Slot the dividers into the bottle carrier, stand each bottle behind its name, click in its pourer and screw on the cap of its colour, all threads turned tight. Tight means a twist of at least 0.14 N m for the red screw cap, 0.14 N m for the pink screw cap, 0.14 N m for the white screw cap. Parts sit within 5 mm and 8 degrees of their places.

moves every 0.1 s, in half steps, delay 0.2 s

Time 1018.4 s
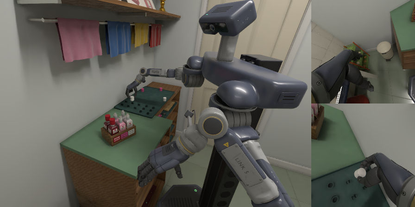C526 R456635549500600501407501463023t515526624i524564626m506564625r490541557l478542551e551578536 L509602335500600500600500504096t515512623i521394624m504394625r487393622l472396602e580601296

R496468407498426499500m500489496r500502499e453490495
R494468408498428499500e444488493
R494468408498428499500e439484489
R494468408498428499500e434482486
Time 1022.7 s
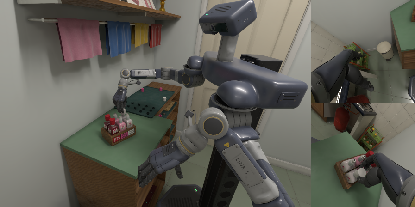C526 R451626479500600501453500411023t515526624i524564626m507564625r490543555l478542551e531575533 L509603335500600500600500504096t515512623i521394624m504394625r487393622l472396602e580601296

R504502498500576500500
R504502498500572500500
R504502498500572500500e499474502
R504502498500570500500
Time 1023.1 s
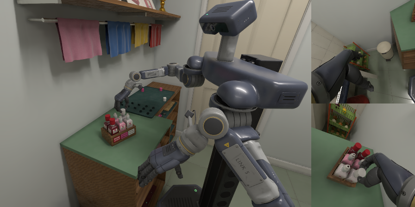C526 R451626479500600501415501447023t515526624i524564626m507564625r490543555l478542551e537567536 L509603335500600500600500504096t515512623i521394624m504394625r487393622l472396602e580601296

R504502498500574500500
R503502497500582500500t506527491i497484494
R503502497500588500500e435516476
R503502497500594500500
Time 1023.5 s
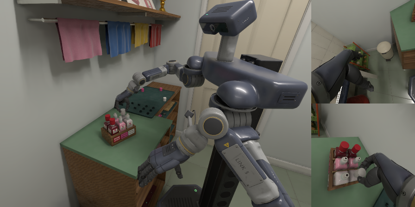C526 R451626479501600500400500508023t515526624i524564626m507564625r490543555l478542551e532567534 L509602335500600500600500504096t515512623i521394624m504394625r487393622l472396602e580601296

R503502497500598500500e408518451
R503502497500600500500
R503502497501600498500e411514436
R503504497501600498500e415476434
